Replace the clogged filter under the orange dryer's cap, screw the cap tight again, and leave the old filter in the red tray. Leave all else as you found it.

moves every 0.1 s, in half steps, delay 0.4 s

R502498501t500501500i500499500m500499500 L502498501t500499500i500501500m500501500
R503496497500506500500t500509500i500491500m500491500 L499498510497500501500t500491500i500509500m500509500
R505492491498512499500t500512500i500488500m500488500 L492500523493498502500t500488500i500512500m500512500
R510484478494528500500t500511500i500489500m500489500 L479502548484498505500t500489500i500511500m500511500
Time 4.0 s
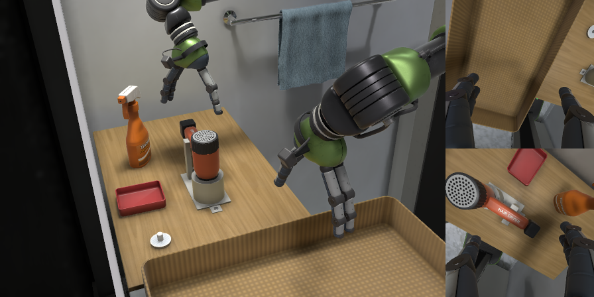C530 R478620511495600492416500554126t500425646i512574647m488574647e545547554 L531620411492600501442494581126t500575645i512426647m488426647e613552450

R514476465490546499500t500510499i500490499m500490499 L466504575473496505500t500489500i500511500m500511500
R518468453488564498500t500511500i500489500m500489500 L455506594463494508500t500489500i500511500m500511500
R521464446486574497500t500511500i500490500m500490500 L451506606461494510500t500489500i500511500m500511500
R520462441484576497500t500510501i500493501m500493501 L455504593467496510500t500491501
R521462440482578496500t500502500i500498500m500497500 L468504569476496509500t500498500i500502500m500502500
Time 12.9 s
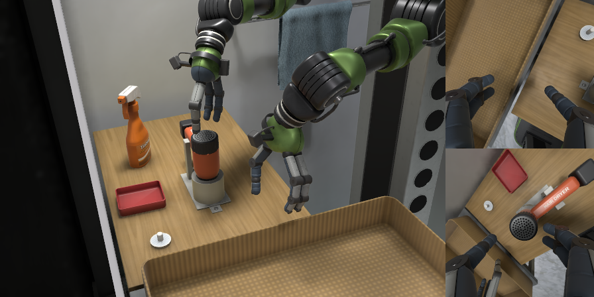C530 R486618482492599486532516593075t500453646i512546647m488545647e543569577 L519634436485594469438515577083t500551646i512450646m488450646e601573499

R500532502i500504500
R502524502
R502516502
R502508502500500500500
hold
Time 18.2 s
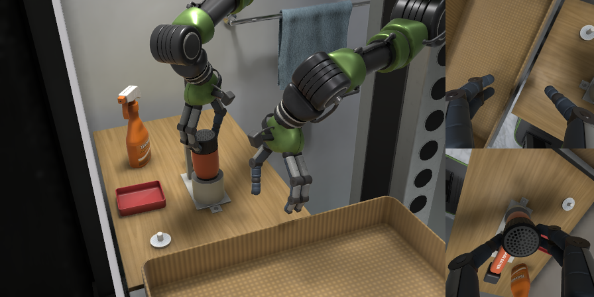C530 R486628482498600494455494411050t500467644i512534647m488534646e521543540 L519634436485594469438515577083t500551646i512450646m488450646e601573499

R500496502502364502500
R500496502502366502500
R500496502502366502500
R500496502502366502500
R500496500500364502500
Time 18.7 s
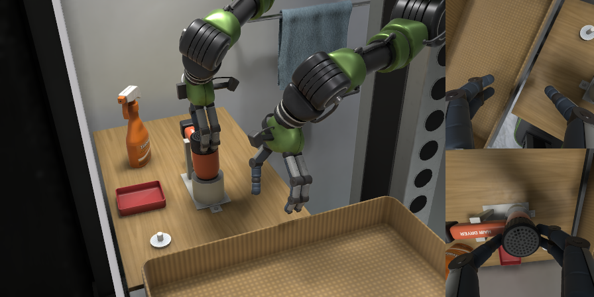C530 R485628482504600495561494421050t500467644i512534647m488534646e530552545 L519634436485594469438515577083t500551646i512450646m488450646e601573499

R502496500500364502500
R502496500500364502500
R502496500500368502500
R500496500500380502500
R500496500498400502500
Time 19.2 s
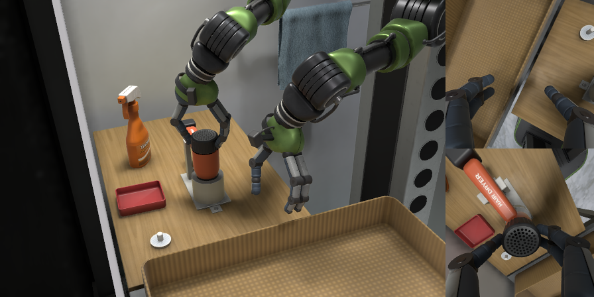C530 R485628481506600500600494501050t500467644i512534647m488534646e537562559 L519634436485594469438515577083t500551646i512450646m488450646e601573499

R500496500498436502500
hold
hold
Rt500533488m500470491
hold
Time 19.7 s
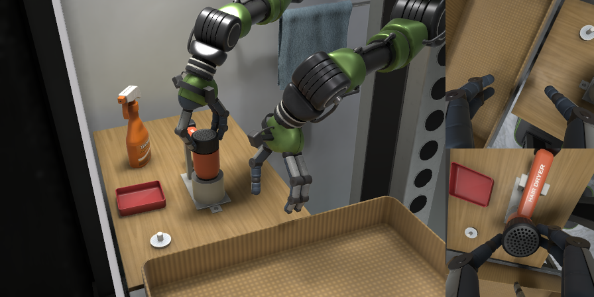C530 R485628481504600504566494575050t500467644i512534647m488534646e538565567 L519634436485594469438515577083t500551646i512450646m488450646e601573499

Rt500526492i500477494m500477494
Rt500509499i500492499m500492499
R502496502500502502500t500499500i500501500m500501500
R502498502500504502500t500498500i500502500m500502500
R502498502500510500500t500497500i500503500m500503500
R501498504498528500500t500497500i500504500m500504500
R501498504500550500500t500491500i500509500m500508500
R503500505500582500500i500507500m500506500
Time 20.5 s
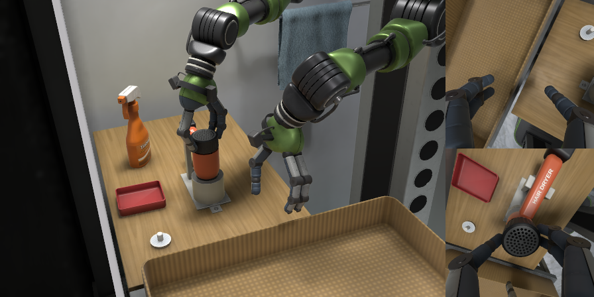C530 R485628481503600504564495576054t500465645i512536647m488536647e538565567 L519634436485594469438515577083t500551646i512450646m488450646e601573499

R501500504500608500500i500504500
R501500504500624500500
R500498502500630502500t500499501
R502496502500632502500
R502496502500632502500
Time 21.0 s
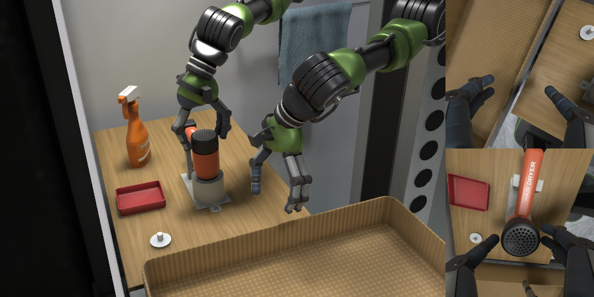C530 R486628482505600502591494542070t500456645i512544647m488543647e539564564 L519634436485594469438515577083t500551646i512450646m488450646e601573499

R500496502500632502500
R502498502500632500500
R501498504500632500500
R501498504500632498500
R501498504500630500500
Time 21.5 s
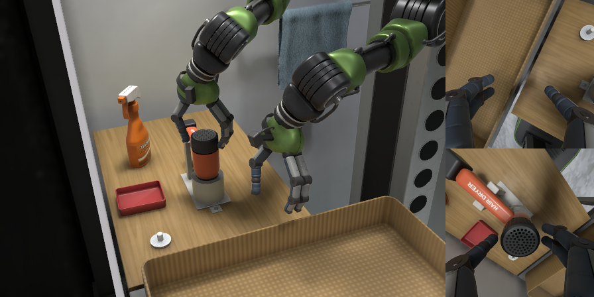C530 R486628481505600496585494447072t500455646i512544647m488543647e535557552 L519634435485594469438515577083t500551646i512450646m488450646e601573499

R501496504500630500500
R501496504500630500500
R501496504500632498500
R501498504500632498500
R501498504500632498500
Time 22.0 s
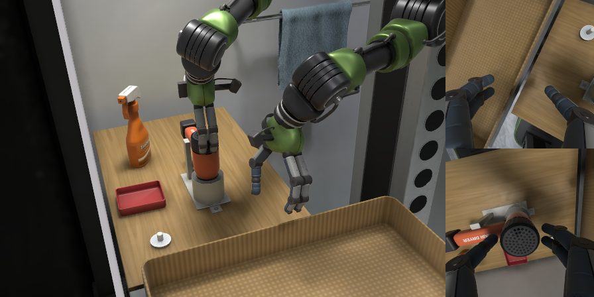C530 R486628481499600494501494400071t500455646i512544647m488543647e526546540 L519634435485594469438515577083t500551646i512450646m488450646e601573499

R502498502500632500500
R503498503498632500500
R503498503498632500500
R503498503498632498500
R502498502498632498500
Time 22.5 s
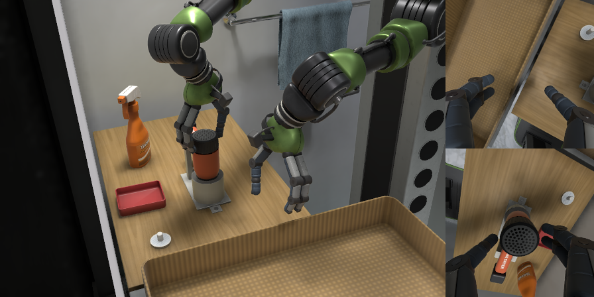C530 R486628481495600497417494445071t500455646i512544647m488543647e519544542 L519634436485594469438515577083t500551646i512450646m488450646e601573499

R502498502498630500500
R502500502498630500500
R502500502498630500500
R502498502498632500500
R502498502500632500500
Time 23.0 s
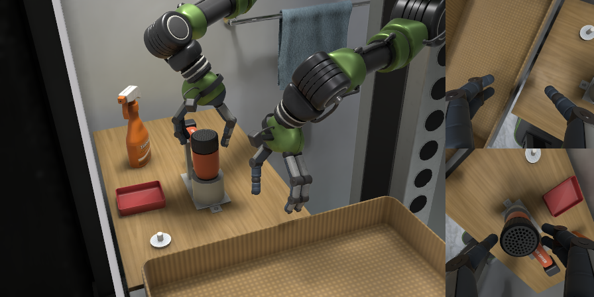C530 R485628481495600503413494549071t500455646i512544647m488543647e524555555 L519634436485594469438515577083t500551646i512450646m488450646e601573499

R502498502500632502500
R502498502498628502500
R502498500498608502500
R500498500498584502500
R502498500498550500500
